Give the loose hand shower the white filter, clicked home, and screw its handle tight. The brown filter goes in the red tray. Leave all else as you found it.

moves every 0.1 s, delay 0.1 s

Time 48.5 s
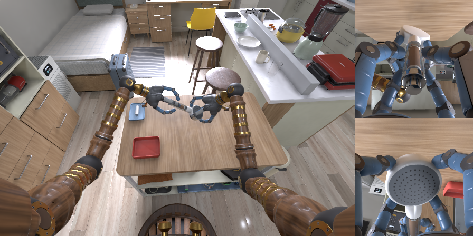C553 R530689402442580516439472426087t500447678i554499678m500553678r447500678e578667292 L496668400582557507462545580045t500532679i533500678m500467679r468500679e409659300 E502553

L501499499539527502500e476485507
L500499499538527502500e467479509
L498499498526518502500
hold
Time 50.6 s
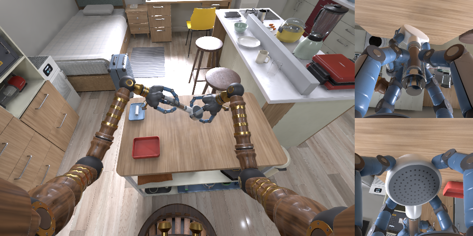C553 R530689402442580516440471426087t500447678i554500678m500553678r447500678e578667292 L497668400582557507445573541029t500524678i524501678m501476678r476499677e411660299 E502553

L500499499461473498500
L500498499461473498500t500478487i468498479m499533478e502499503
L500498499461473498500
L499499499461472497500i467498478m499534477r531500480
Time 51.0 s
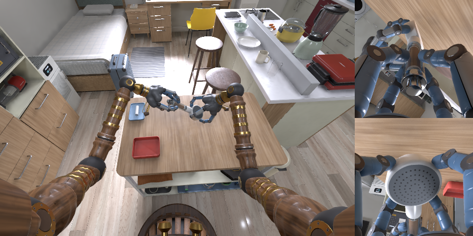C553 R530689402442580516440471426087t500447678i554500678m500553678r447500678e578667292 L496668400582557506447579470029t500524678i524500678m500476678r476500677e413661300 E502553

Ri462500485m503462484 L499499499461472497500t500478486
L500499499461473498500
L500498499461473498500i466498478
L500499499461473497500t500477486i466498477m499535476r532500479e502499502
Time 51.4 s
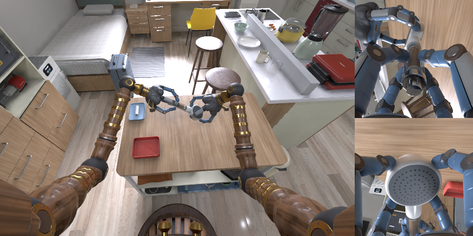C553 R530689402442580516439471426087t500447678i554499678m500553678r447499678e578667292 L496668400582558506475545414029t500524678i524500678m500476678r476500677e416662299 E502553

L499499499461473497500t500476485i465498476m499536475r533500478
L499499499461473498500
L499499498461473498500
L500498499461473497500
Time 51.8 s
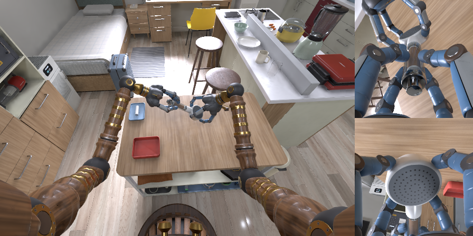C553 R530689402442580516439471426087t500447678i554499678m500553678r447500678e578667292 L496668400582558506516488402028t500524677i524500678m500476678r476500677e417662299 E502553

L500498499461473497500
L499499499461473498500
L499499498462472498500
L500498499462472498500e502500501
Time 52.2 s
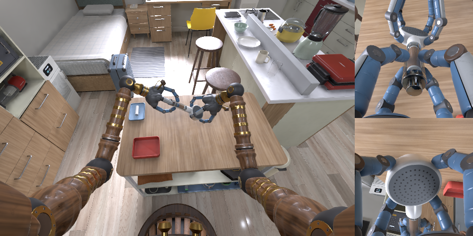C553 R530689402442580516439471426087t500447678i554499678m500553678r447500678e578667292 L496668400582557506549438439028t500524677i524500678m500476678r476500677e420663298 E502553

L500498499461473497500
L499499499461473497500
L499499499461473497500
L499498498461473497500i464498476m500537474
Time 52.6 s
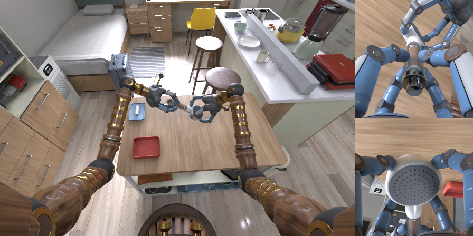C553 R530689402442580516439471426087t500447678i554499678m500553678r447500678e578667292 L496668400582557506557418506028t500524677i524500678m500476678r476500677e422664299 E502553

L500499498466476498500
L500499499481486499500
hold
Lt500479488i469498480m500533479r529500482
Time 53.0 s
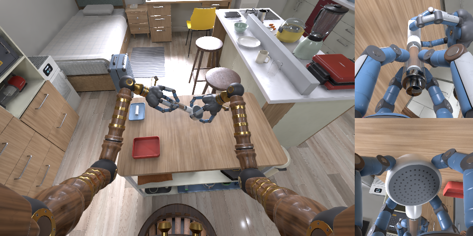C553 R530689402442580516439471426087t500446678i554499678m500553678r447500678e578667292 L496668400582557507546428552028t500524677i524500678m500476678r476500677e424664298 E502553

L499498499500500500500t500484491i474498485m500527484r523500487
hold
hold
L500499499501501500500t500489494i483498491m500518490r516500492
L500499499502502500500t500497499i496500498m500505498r504500498
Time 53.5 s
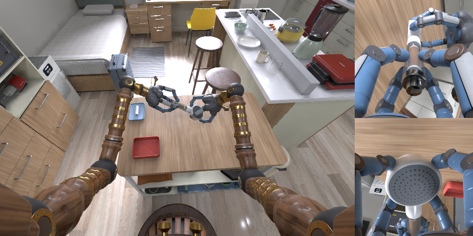C553 R530689402442580516439471426087t500446678i554499678m500553678r447500678e578667292 L496668400582557507546428552029t500524678i524500678m500476678r475500677e424664298 E502553

L500499499504503500500t500501500i501500500m500499500r499500500
L500499498506504500500t500501500i501500500m500499500r499500500
L500499498512508501500t500502499i501500499m501499499r499500499
L500499499520513501500t500502499i502500499m501499499r498500499e492497503
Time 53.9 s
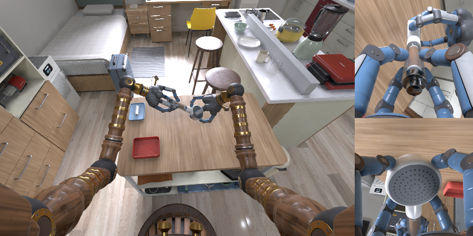C553 R530689402442580516439471426087t500446678i554499678m500553678r447500678e578667291 L496668400582557506549425543034t500527678i526500678m500473679r473500678e423664298 E502553

L500499499529520502500t500505500i505501500m501495500r495499500
Rt500526491i462502485m502462484r538499484 L499499499536525502500i506501501m500494500r494500501e489495504
L500499499538527502500t500503501r496500501
L500499499539527503500r499500501
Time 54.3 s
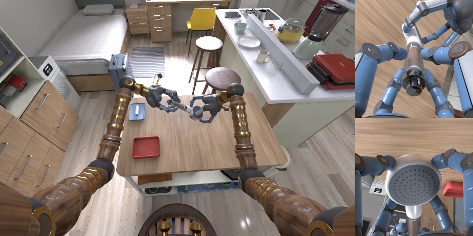C553 R530689402442580516439471426087t500446678i554499678m500553678r447500678e578667292 L496668400582557507558419489043t500531678i531500678m500468678r468500678e419663299 E502553

L500499498539528503500t500501501
L500499499539528503500
L500499499539527502500
L500499499539527502500m500500501
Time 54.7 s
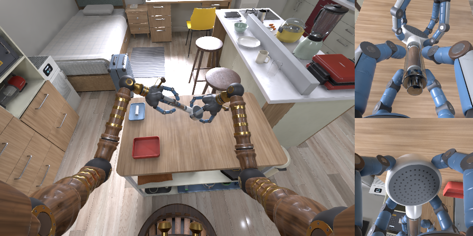C553 R530689402442580516439472426087t500446678i554499678m500553678r447500678e578667292 L496668400581558507542448426046t500533679i533500679m500467678r468500679e418662299 E502553

L500499499539527503500e492496504
L500499499539528503500
L499499499539528502500m500501500
L500499499539527502500
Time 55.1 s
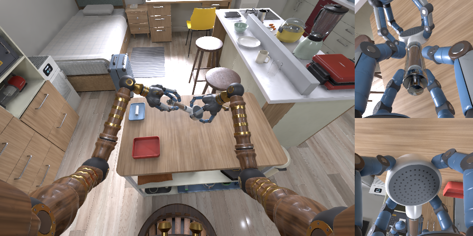C553 R530689402442580516439472426087t500446678i554499678m500553678r447500678e578667292 L496667400582557507505504400046t500533679i533500679m500467679r468500679e415661299 E502553

L500499498539527503500
L500499498539527503500
L500499499539527503500e492494505
L500499499539528503500
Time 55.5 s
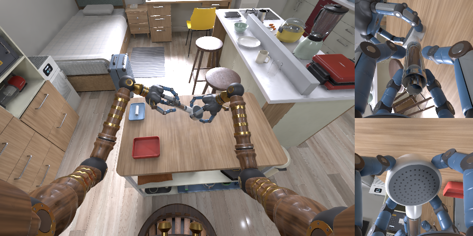C553 R530689402442580516439472426087t500446678i554499678m500553678r447500678e578667292 L496667400582557507466557425046t500533679i533500679m500467679r468500679e412661299 E502553

L500499499539528503500
L500500499539527502500
L500499499539527502500
L500499498539527503500
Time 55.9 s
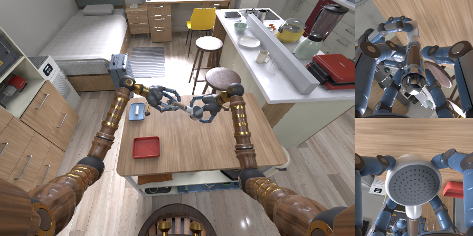C553 R530689402442580516439472426087t500446678i554499678m500553678r447500678e578667291 L496668400582557507444582488046t500533679i533500679m500467679r468500679e411660300 E502553

L500499498539527503500e492495505
L500499499539527503500
L499499500539527503500
Rm501462484r538498484 L500499499539528502500
